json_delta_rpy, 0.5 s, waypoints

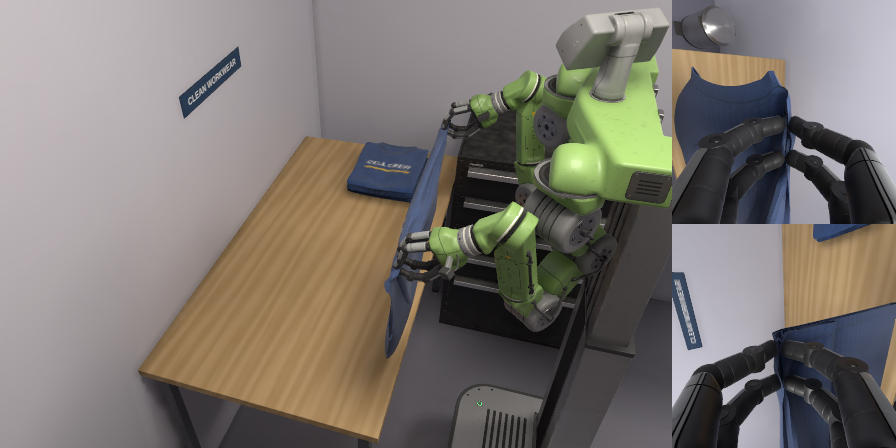R 381 -300 514, 82 1 -57, -57 1 -82, 1, tips 18 -11 145, 18 5 142, -18 7 143, -18 -9 144. L 375 302 516, 82 1 -58, 58 -1 82, 0, tips 18 10 144, 18 -7 143, -18 -7 143, -18 9 145. Base. Camera 200 1158 1344, 27 -72 -63, -95 -32 -4

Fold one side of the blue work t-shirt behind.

{"right": {"position": {"x": 1.9, "y": 0.6, "z": -18.0}, "rotation": {"roll": 0.0, "pitch": -0.1, "yaw": 0.0}, "thumb": {"thumb_x": 0.0, "thumb_y": 28.8, "thumb_z": -18.7}, "index": {"index_x": 0.0, "index_y": -35.8, "index_z": -26.9}, "middle": {"middle_x": 0.0, "middle_y": -37.1, "middle_z": -28.6}, "ring": {"ring_x": 0.0, "ring_y": 40.1, "ring_z": -30.1}}, "left": {"position": {"x": 1.9, "y": 0.6, "z": -18.0}, "rotation": {"roll": -0.2, "pitch": 0.3, "yaw": 0.1}, "thumb": {"thumb_x": 0.1, "thumb_y": -28.1, "thumb_z": -18.2}, "index": {"index_x": 0.0, "index_y": 38.3, "index_z": -28.7}, "middle": {"middle_x": 0.0, "middle_y": 37.7, "middle_z": -29.2}, "ring": {"ring_x": 0.0, "ring_y": -40.5, "ring_z": -30.5}}, "base": {"forward": -0.2, "left": -0.3, "turn_left": 0.0}}
